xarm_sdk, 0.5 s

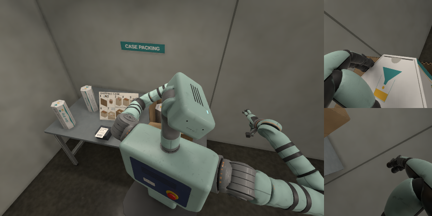R 467 -275 526, 42 0 -91, 79 50 37, 81, tips 13 -31 89, 18 110 90, 4 111 91. L 540 112 513, 3 -3 -100, -97 24 -3, 81, tips 13 20 99, 18 -92 103, 3 -91 105. Base. Camera -303 -128 1157, 68 36 -64, 47 -88 0
right.set_servo_cartesian([467.4, -274.6, 526.5, 157.8, 12.1, 117.3])
right.set_gripper_position(850)
right.move_thumb(13.0, -31.2, 88.6)
right.move_index(17.7, 109.7, 89.9)
right.move_middle(3.6, 110.6, 90.8)
left.set_servo_cartesian([539.8, 112.5, 513.3, -178.1, -1.5, -104.2])
left.set_gripper_position(850)
left.move_thumb(13.0, 20.4, 98.6)
left.move_index(17.7, -91.6, 102.6)
left.move_middle(3.5, -90.6, 105.3)
base.move(0.0, 0.0, 0.0)

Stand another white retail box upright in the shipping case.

right.set_servo_cartesian([467.0, -274.6, 526.6, 157.8, 12.1, 117.3])
right.move_thumb(12.9, -31.3, 88.4)
right.move_index(17.7, 109.8, 90.4)
right.move_middle(3.6, 110.6, 90.7)
left.set_servo_cartesian([539.1, 98.3, 393.7, -178.2, -1.5, -104.3])
left.move_thumb(11.1, 2.4, 103.6)
left.move_index(17.4, -70.8, 107.1)
left.move_middle(4.2, -74.6, 106.3)
base.move(-0.1, -0.1, 0.0)
